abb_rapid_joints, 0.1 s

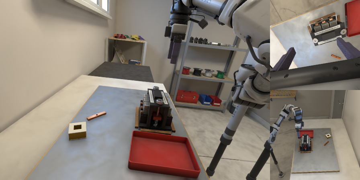R joints -61 117 54 111 49 109 119, 574 -36 287, 0 0 -100, 9 100 0, 109. Torso joints 556. Base. Camera 706 539 364, 0 -93 -38, -99 -5 10
MoveAbsJ [-60.9,117.3,53.8,110.7,49.2,109.2,119.2], vmax, fine, tool0;
g_MoveTo 109.2;
Set_torso [555.7];
Set_base [0.0,0.0,0.0];

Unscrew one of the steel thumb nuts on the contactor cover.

MoveAbsJ [-55.1,112.8,58.0,110.4,55.5,108.9,130.0], vmax, fine, tool0;
g_MoveTo 70.0;
Set_base [0.0,-0.2,0.0];
